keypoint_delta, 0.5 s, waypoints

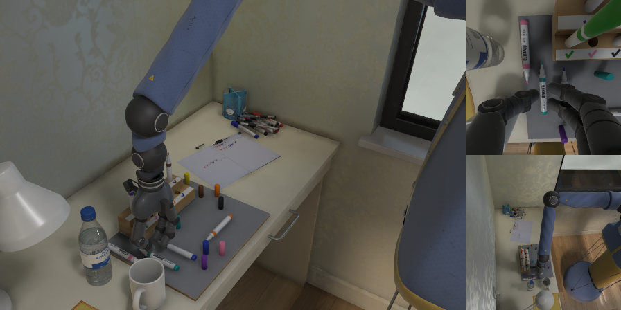R -169 851 877, -2 100 0, 61 1 80, 13, tips 0 -19 176, 15 17 178, -15 17 178. Base. Camera 922, 2 56 83, 100 -3 0

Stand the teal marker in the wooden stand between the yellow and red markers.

R499506502505500492504500504t500500500i500501501m500500501 B500500500
